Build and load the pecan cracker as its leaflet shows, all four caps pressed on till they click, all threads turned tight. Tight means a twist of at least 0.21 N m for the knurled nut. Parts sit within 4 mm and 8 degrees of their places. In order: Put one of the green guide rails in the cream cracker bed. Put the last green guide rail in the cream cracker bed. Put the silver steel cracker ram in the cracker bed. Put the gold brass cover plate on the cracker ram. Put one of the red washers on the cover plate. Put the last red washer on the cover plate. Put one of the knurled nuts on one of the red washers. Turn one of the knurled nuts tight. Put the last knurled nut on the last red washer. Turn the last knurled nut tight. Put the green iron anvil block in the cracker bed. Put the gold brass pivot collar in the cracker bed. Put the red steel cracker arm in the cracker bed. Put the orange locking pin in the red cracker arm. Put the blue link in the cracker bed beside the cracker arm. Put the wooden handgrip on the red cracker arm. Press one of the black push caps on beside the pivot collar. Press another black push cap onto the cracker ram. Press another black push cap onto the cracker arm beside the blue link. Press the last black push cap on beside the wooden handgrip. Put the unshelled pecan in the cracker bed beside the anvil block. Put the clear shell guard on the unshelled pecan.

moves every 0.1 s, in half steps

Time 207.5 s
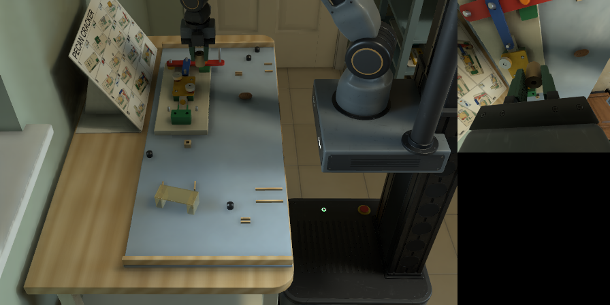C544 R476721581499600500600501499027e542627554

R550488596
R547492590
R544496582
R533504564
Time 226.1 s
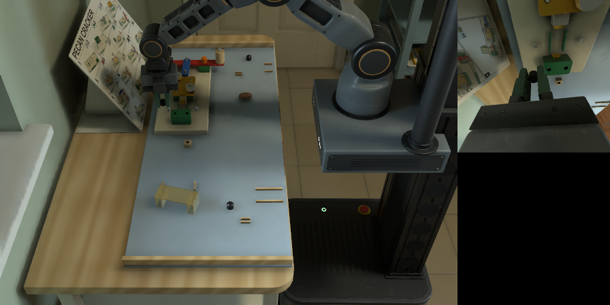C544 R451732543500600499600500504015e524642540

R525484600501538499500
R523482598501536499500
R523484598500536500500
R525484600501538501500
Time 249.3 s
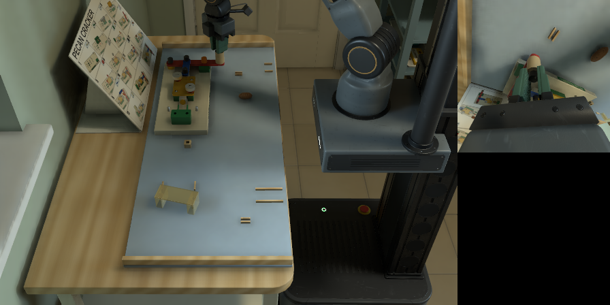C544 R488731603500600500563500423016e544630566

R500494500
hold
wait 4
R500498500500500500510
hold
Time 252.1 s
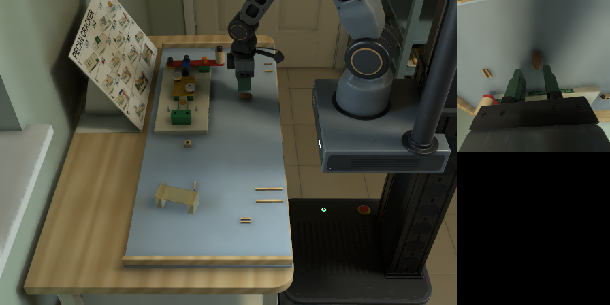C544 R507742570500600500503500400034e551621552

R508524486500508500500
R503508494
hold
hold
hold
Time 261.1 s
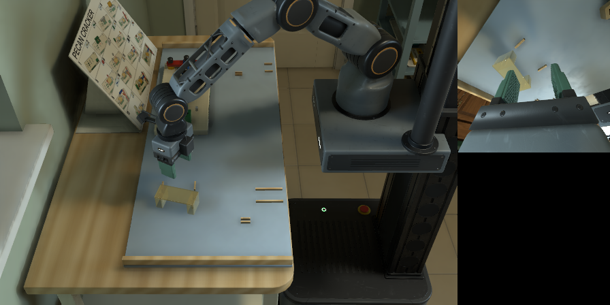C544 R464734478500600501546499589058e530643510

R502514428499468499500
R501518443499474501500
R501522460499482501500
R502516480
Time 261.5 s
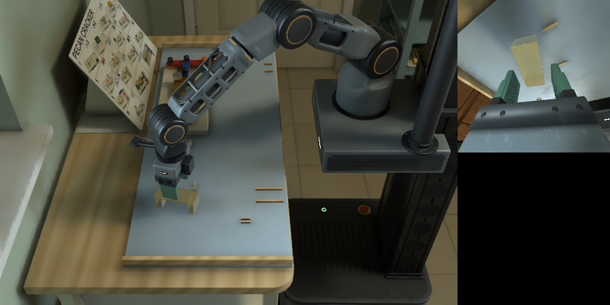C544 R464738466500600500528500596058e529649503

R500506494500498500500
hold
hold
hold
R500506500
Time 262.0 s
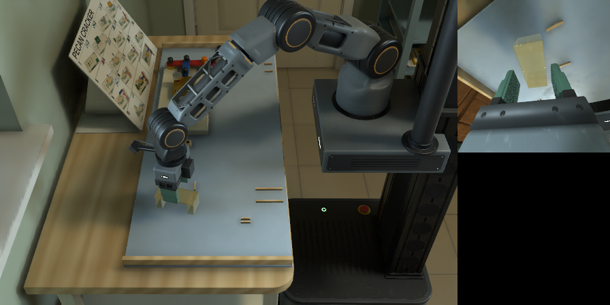C544 R464739465500600500527500596058e529649503

R499514501
R499518501
R500518503
R501516501
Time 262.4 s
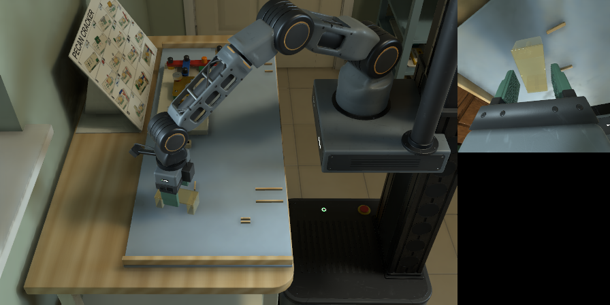C544 R464742465500600500527500596058e528651502

R500514500
R500508500
hold
R500500500
R500500500500500500460
R500500500500500500460
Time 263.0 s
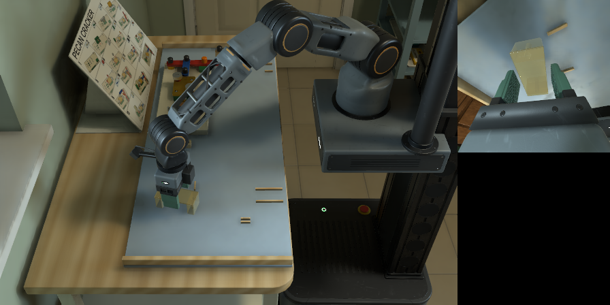C544 R464744465500600500527500596058e527652502

R500500500500500500460
hold
R500500500500500500460
R500500500500500500460
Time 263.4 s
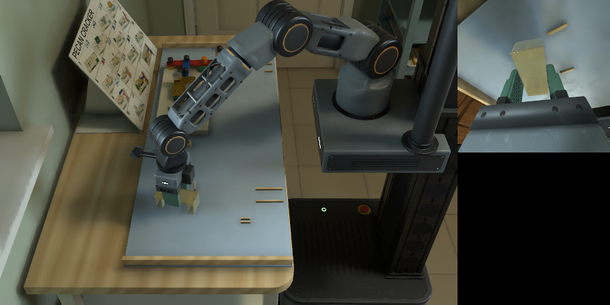C544 R464744465500600500527500596043e527652502

R500500500500500500490
R500500500500500500490
R500500500500500500490
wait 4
R501478501
R502458507500498500500
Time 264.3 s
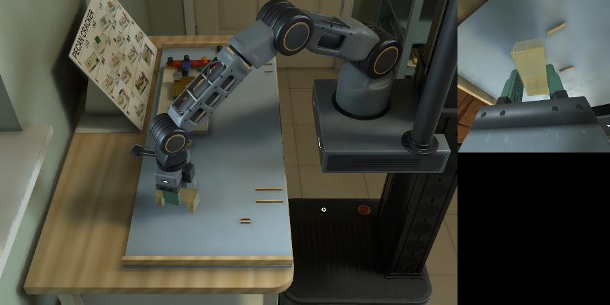C544 R464741465500600500527500596043e528651502

R498446531500496500500
R497452562500494500500
R496462586500492500500
R498474599500492500500
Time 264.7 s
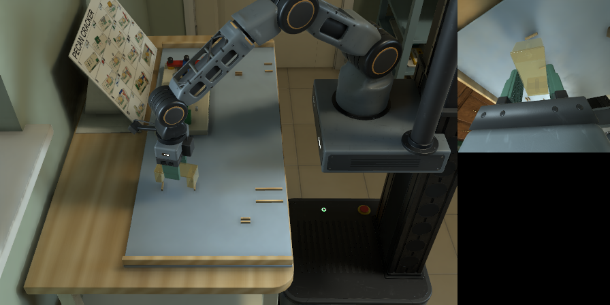C544 R464732479499600500522500597043e531642509

R497484603500492500500
R497488606501490499500
R497488606501490499500
R495486605500490500500
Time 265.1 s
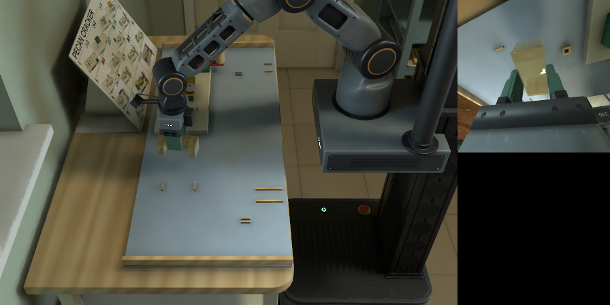C544 R463730501500600500516500599043e532636520

R497486603500492500500
R495486605500492500500
R497488606501490499500
R497488606501490499500
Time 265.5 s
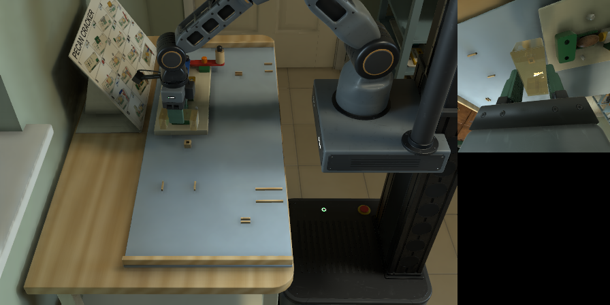C544 R463727523500600500509500600043e533632530

R497490603501490501500
R495494602501490501500
R496506595500492500500
R497522582500494500500
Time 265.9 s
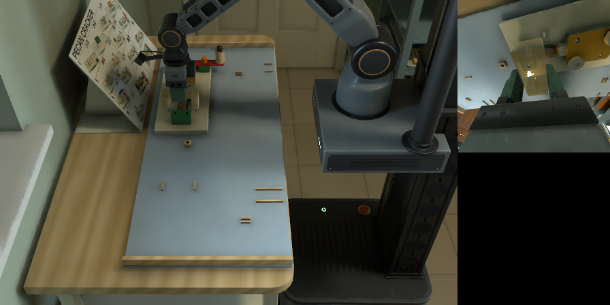C544 R462727544500600499502501600043e534632539

R499534554
R500536527503498500500
R500524506501498499500
hold
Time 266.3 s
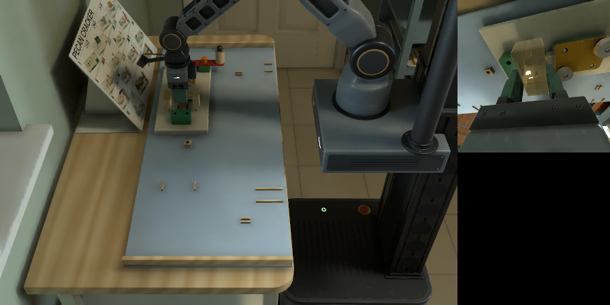C544 R462733549500600500501500600043e531635543

R500500500
hold
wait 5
R500504500500500503500
R499510499
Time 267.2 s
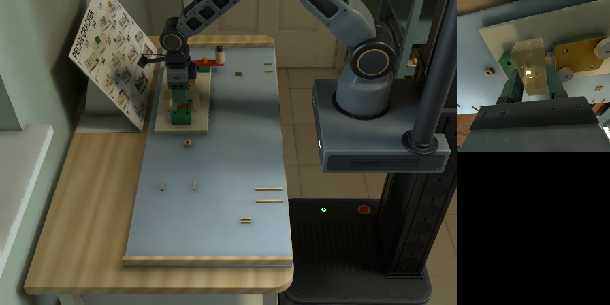C544 R462734549499600500501500600043e531635543

R499514499
R500514500
R500516500
R500516500
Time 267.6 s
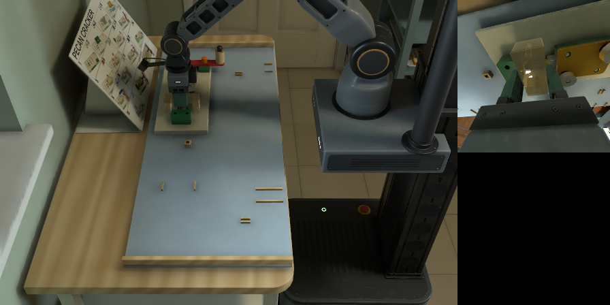C544 R462737549499600500501500600043e529636543

R500516500
R500512500
hold
hold
R500502500499500501510
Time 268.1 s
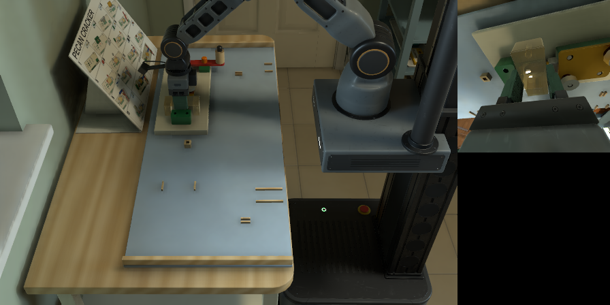C544 R462739549499600500501500600043e528637543

R500502500499500501509
hold
hold
hold
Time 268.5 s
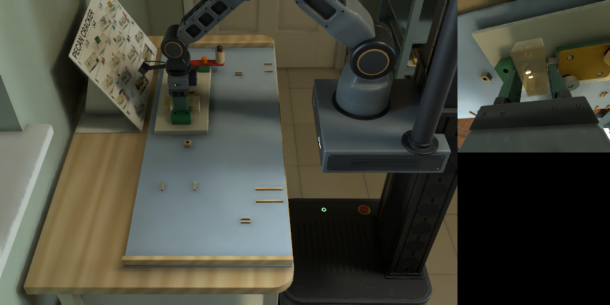C544 R462739549499600500501500600052e528637543

hold
hold
hold
R500488500
R500476500
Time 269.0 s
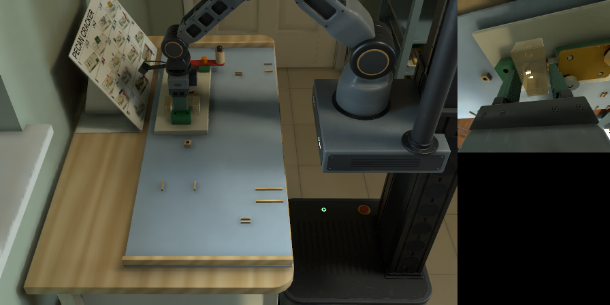C544 R462739549499600499501501600052e529637543

R500466500
R503464500
R520464499
R538466497
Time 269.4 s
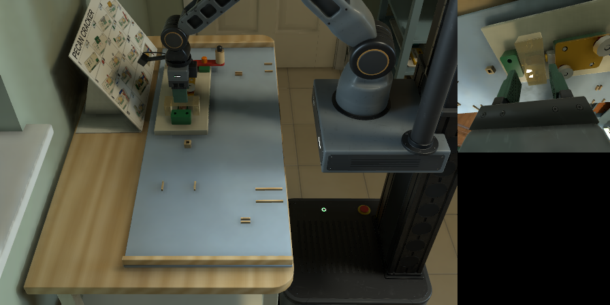C544 R463731549499600500501500600052e533633542

R547464497
R545464496
R545466496
R547466497
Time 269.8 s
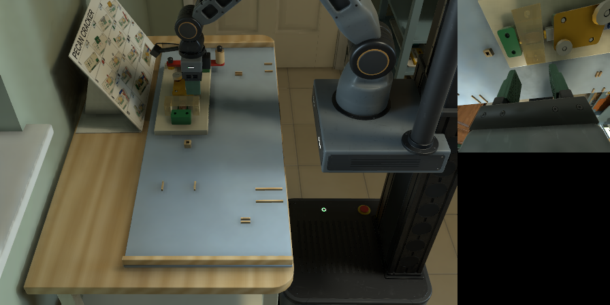C544 R473724548498600500501500600052e542625542

R547466497
R545466496
R537472496
R530478498
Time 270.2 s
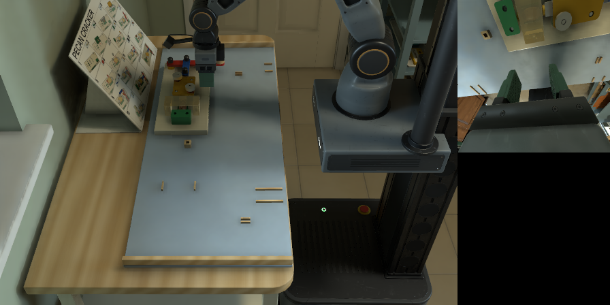C544 R482717547498600500501500600052e552619541

R517488499
hold
hold
hold
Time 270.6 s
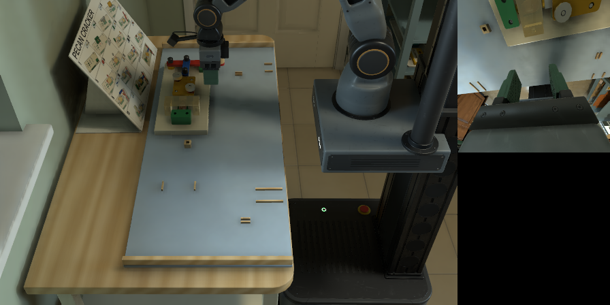C544 R484716547499600500501500600052e554618540

hold
hold
hold
hold
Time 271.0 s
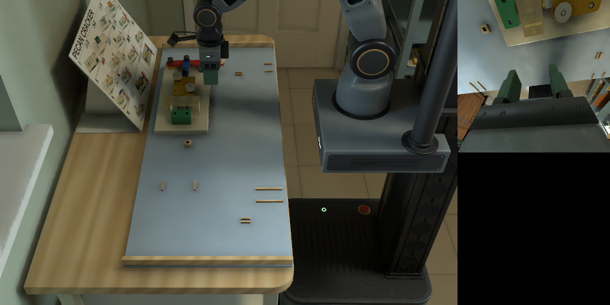C544 R484716547499600500501500600052e554618540

hold
hold
hold
hold
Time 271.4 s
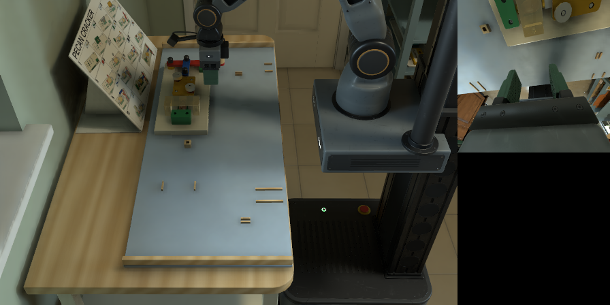C544 R484716547499600500501500600052e554618540

done
